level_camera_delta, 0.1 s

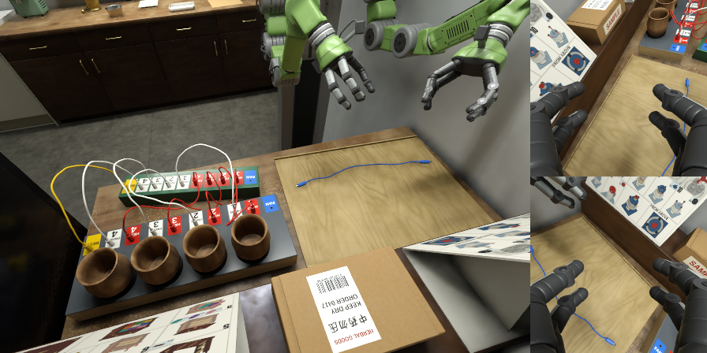R 214 338 554, 53 61 -59, -53 -30 -79, 76, tips 19 -46 147, 18 46 147, -18 46 146, -18 -46 147. L 401 339 498, -52 63 -57, -61 18 77, 75, tips 18 46 147, 18 -46 147, -18 -46 147, -18 46 147. Base. Camera 1544, -3 75 66, 100 4 0

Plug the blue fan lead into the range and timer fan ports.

R496524501504495507480t500509490i500488486m500487486r500512487 L509524510504503493479t500490489i500512486m500512486r500488487 B500500500
